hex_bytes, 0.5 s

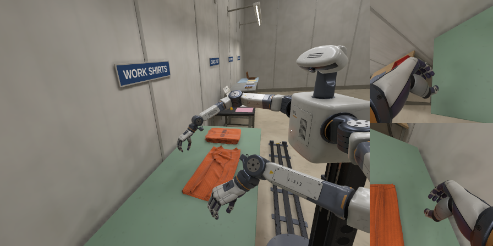R -63 572 1065, -8 100 -3, -93 -9 -36, 31, tips 15 24 124, 21 69 125, 4 70 125, -12 70 121, -28 72 109. L 80 522 479, -9 100 0, 100 9 -4, 30, tips 15 -24 124, 21 -69 125, 4 -69 126, -13 -70 121, -28 -72 109. Base. Camera 795, -4 33 94, 99 11 0

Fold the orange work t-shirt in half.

7FD7DF96D800800800AD780080080080080080080080080080080080080080080080081F970800800800AF9800800800800800800800800800800800800800800800800800800
